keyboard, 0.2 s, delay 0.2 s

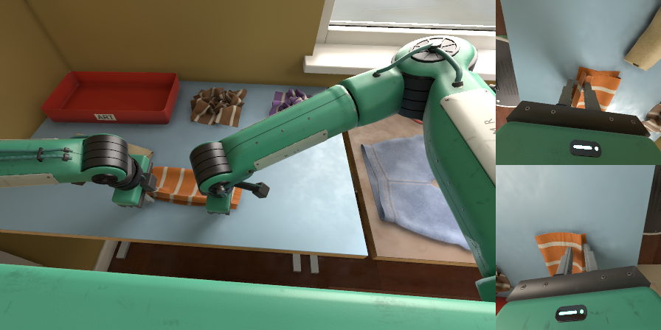R -57 552 288, 2 98 20, -7 20 -98, 22. L -253 550 303, 2 98 20, 7 -20 98, 22. Base. Head 4 54. Camera 574, 0 81 58, 100 0 0

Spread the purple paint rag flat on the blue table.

R> r11 s6 k3 z9 L> r11 s5 k3 z9
